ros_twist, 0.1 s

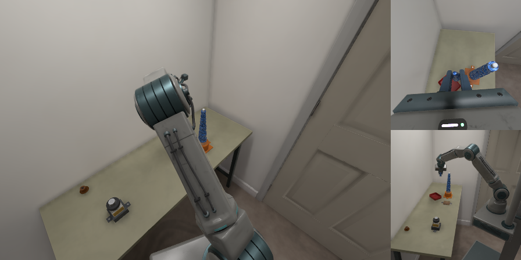R 722 -62 291, 38 -45 -81, -76 -65 0, 18. Base. Camera 3 124 788, 71 -23 -67, -31 -95 0

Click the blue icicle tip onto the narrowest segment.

twist: {linear: {x: -0.114, y: -0.144, z: 0.155}, angular: {x: 0.00, y: 0.00, z: 0.00}}
gripper: {position: 0.000}
cmd_vel: {linear: {x: 0.000, y: 0.000}, angular: {z: 0.00}}
